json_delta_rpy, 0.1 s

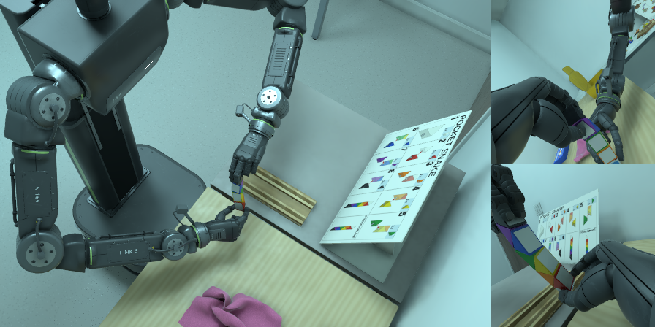R 466 -44 92, -6 91 -42, 94 19 28, 10, tips 13 23 104, 13 54 105, 5 38 53, -9 36 47, -18 35 43. L 434 -17 194, 16 -57 -81, -5 81 -58, 13, tips 11 -25 104, 19 -50 105, 4 -51 105, -8 -36 47, -18 -35 43. Base. Camera 700 -488 1292, -22 41 -88, 83 55 5

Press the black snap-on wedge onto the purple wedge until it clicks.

{"right": {"grip": 0.00}, "left": {"rotation": {"roll": -0.2, "pitch": 0.0, "yaw": 0.3}, "grip": 0.18, "thumb": {"thumb_x": 0.0, "thumb_y": 1.5, "thumb_z": 0.1}, "index": {"index_x": 0.1, "index_y": -1.8, "index_z": 0.1}, "middle": {"middle_x": -0.1, "middle_y": -1.4, "middle_z": 0.1}}}
